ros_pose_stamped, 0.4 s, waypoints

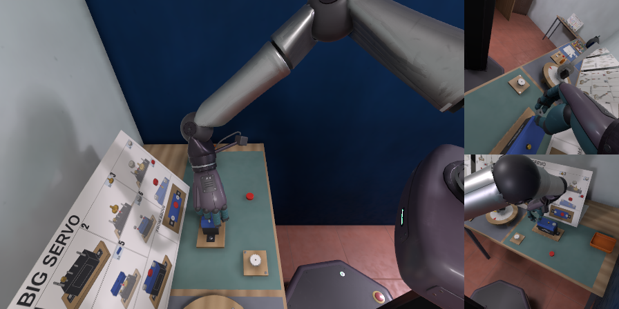R 478 174 112, 0 0 -100, -78 62 0, 8, tips 14 34 124, 24 57 124, 5 58 125, -10 43 56, -22 42 51. Base. Camera 257 384 616, 46 -57 -69, -79 -61 -3
pose: {position: {x: 0.4784, y: 0.1740, z: 0.1116}, orientation: {x: 0.434, y: -0.901, z: 0.000, w: 0.001}}
gripper: {position: 0.0084}
thumb: {thumb_x: 0.0139, thumb_y: 0.0344, thumb_z: 0.1237}
index: {index_x: 0.0239, index_y: 0.0574, index_z: 0.1245}
middle: {middle_x: 0.0052, middle_y: 0.0583, middle_z: 0.1252}
ring: {ring_x: -0.0104, ring_y: 0.0430, ring_z: 0.0561}
little: {little_x: -0.0221, little_y: 0.0422, little_z: 0.0509}
base: {forward: 0.0000, left: 0.0000, turn_left: 0.000}

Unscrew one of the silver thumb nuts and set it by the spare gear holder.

pose: {position: {x: 0.4342, y: 0.1431, z: 0.1050}, orientation: {x: -0.058, y: -0.998, z: -0.004, w: -0.002}}
gripper: {position: 0.0000}
thumb: {thumb_x: 0.0148, thumb_y: 0.0529, thumb_z: 0.1169}
index: {index_x: 0.0222, index_y: 0.0509, index_z: 0.1221}
middle: {middle_x: 0.0057, middle_y: 0.0487, middle_z: 0.1210}
ring: {ring_x: -0.0107, ring_y: 0.0425, ring_z: 0.0558}
little: {little_x: -0.0216, little_y: 0.0420, little_z: 0.0511}
base: {forward: -0.0001, left: 0.0000, turn_left: 0.000}
